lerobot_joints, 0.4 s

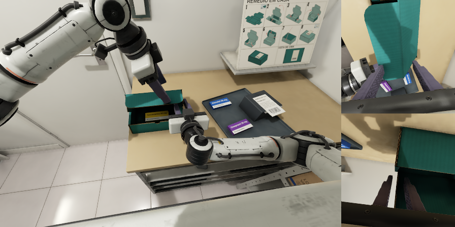R joints 41 34 -82 125 -26 -88 84, 511 -103 944, 95 -1 -32, 1 100 0, 30. L joints 82 18 -66 94 81 -89 -16, 486 -36 1047, 14 -35 -92, 99 5 14, 76. Torso joints 389. Base. Head -8 52. Camera 144 -10 1350, 61 -9 -79, -14 -99 0
{"right_j1.pos": 41.1, "right_j2.pos": 34.3, "right_j3.pos": -81.7, "right_j4.pos": 124.9, "right_j5.pos": -25.6, "right_j6.pos": -87.7, "right_j7.pos": 84.1, "right_grip.pos": 24, "left_j1.pos": 81.5, "left_j2.pos": 17.7, "left_j3.pos": -66.0, "left_j4.pos": 93.9, "left_j5.pos": 80.9, "left_j6.pos": -89.4, "left_j7.pos": -15.8, "left_grip.pos": 60, "t1.pos": 388.6, "forward.pos": 0.0, "left.pos": 0.0, "turn_left.pos": 0.0, "pan.pos": -8.0, "tilt.pos": 52.1}

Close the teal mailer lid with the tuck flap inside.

{"right_j1.pos": 39.2, "right_j2.pos": 35.4, "right_j3.pos": -84.5, "right_j4.pos": 133.2, "right_j5.pos": -29.0, "right_j6.pos": -94.3, "right_j7.pos": 81.6, "right_grip.pos": 24, "left_j1.pos": 81.2, "left_j2.pos": 17.8, "left_j3.pos": -66.2, "left_j4.pos": 94.1, "left_j5.pos": 80.6, "left_j6.pos": -89.1, "left_j7.pos": -15.9, "left_grip.pos": 60, "t1.pos": 391.5, "forward.pos": 0.0, "left.pos": 0.0, "turn_left.pos": 0.0, "pan.pos": -8.1, "tilt.pos": 52.0}
